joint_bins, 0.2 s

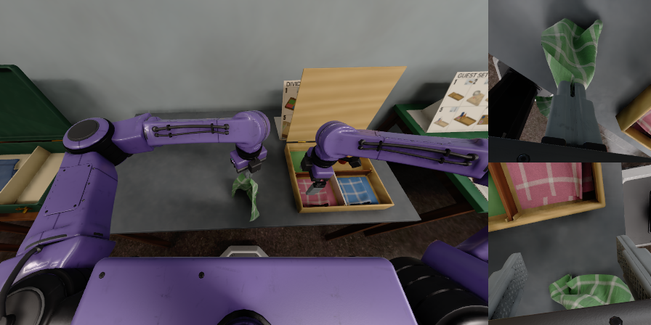R joints 128 62 47 132 -57 -87 -3, 378 -222 201, 0 0 -100, -100 -1 0, 92. L joints 91 21 92 110 -52 -113 -25, 386 -11 228, 0 1 -100, 48 -88 -1, 2. Torso joints 808. Base. Head 0 57. Camera 120 0 710, 54 0 -84, 0 -100 0

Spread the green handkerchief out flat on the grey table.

128 127 128 128 128 128 128 248 139 112 137 100 147 112 109 0 128 128 128 128 128 128
